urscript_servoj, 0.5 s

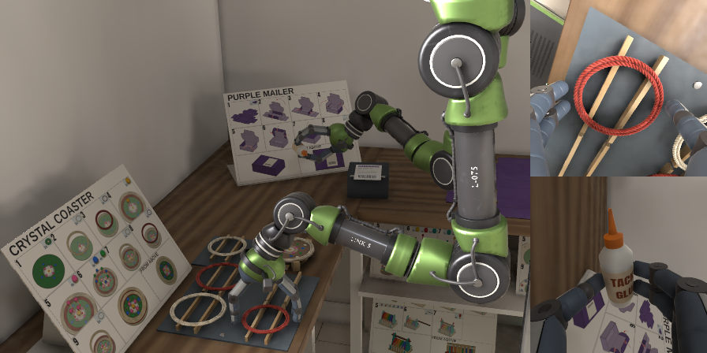R joints 37 2 108 31 -88 -57, 579 -381 932, 90 38 -21, 18 12 98, 26, tips 0 -22 145, 12 21 146, -12 22 146. L joints 2 -14 121 -16 -71 -155, 425 265 808, -1 0 -100, 89 46 -1, 106, tips 0 61 145, 12 -62 147, -12 -61 147. Torso joints 598. Base. Camera -30 1235 1546, 38 -84 -38, -92 -39 -5
servoj([0.6523, 0.0414, 1.8800, 0.5437, -1.5282, -0.9866]) # right
rq_move(202) # right
set_thumb([0.000, -0.022, 0.145]) # right
set_index([0.012, 0.021, 0.146]) # right
set_middle([-0.012, 0.022, 0.146]) # right
servoj([0.0435, -0.2469, 2.1180, -0.2855, -1.2396, -2.7084]) # left
rq_move(41) # left
set_thumb([0.000, 0.061, 0.145]) # left
set_index([0.012, -0.062, 0.147]) # left
set_middle([-0.012, -0.061, 0.147]) # left
set_torso([0.598])
set_base([0.000, 0.000, 0.0000])

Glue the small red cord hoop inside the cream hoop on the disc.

rq_move(232) # right
set_thumb([0.000, -0.014, 0.143]) # right
set_index([0.012, 0.015, 0.144]) # right
set_middle([-0.012, 0.015, 0.144]) # right
servoj([0.0420, -0.2479, 2.1175, -0.2866, -1.2385, -2.7061]) # left
rq_move(67) # left
set_thumb([0.000, 0.055, 0.145]) # left
set_index([0.012, -0.053, 0.147]) # left
set_middle([-0.012, -0.058, 0.147]) # left
set_base([0.000, 0.000, 0.0001])
